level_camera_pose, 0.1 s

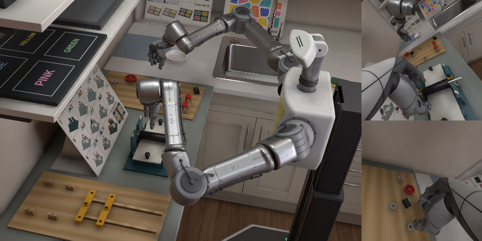R -49 1067 1848, 1 100 -1, -63 2 78, 32, tips 15 26 134, 24 75 135, 7 75 135, -11 75 131. L -43 1024 1359, 0 100 0, 2 0 -100, 47, tips 13 -20 134, 25 -82 135, 6 -83 135, -12 -83 131. Base. Camera 1235, 4 60 80, 100 -6 0
R488767712501600499437502578032t500500500i500500500m500500500r500500500 L489756590500600500502500400047t500500500i500500500m500500500r500500500 B500500500

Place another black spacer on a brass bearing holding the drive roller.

R478772718500600500460500591032 L487753576501600500526499403046m500499500
